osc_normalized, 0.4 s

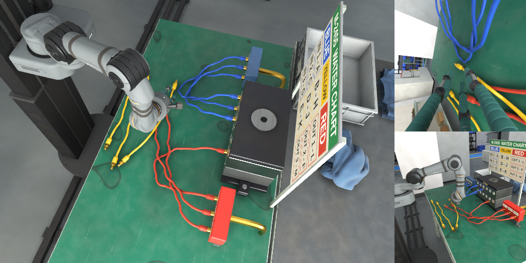R 486 50 66, 5 82 -57, 84 -34 -42, 33. Base. Camera 717 -647 1081, -6 48 -88, 97 23 6

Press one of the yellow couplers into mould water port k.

[-0.032, 0.064, -0.025, -0.001, -0.007, 0.052, 0.48, 0.000, 0.000, 0.000]
